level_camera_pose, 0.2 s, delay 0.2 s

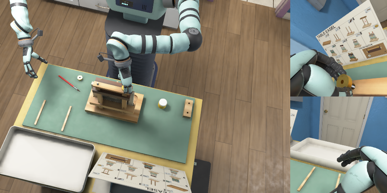R -396 1091 603, 54 79 -31, -35 -13 -93, 79, tips 13 -7 104, 20 85 105, 5 85 105. L 3 973 466, 1 100 0, -40 1 92, 20, tips 13 -21 104, 20 -54 105, 5 -54 106. Base. Camera 1312, 8 91 40, 100 -9 0
R401773401554579469465487407079t500500500i500500500m500500500 L501743366501600500460501592020t500500500i500500500m500500500 B500500500

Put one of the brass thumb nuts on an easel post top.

R401773401554579469465487407080m500501500 L501746366500600499460501592006t501484496i499507498m500508497
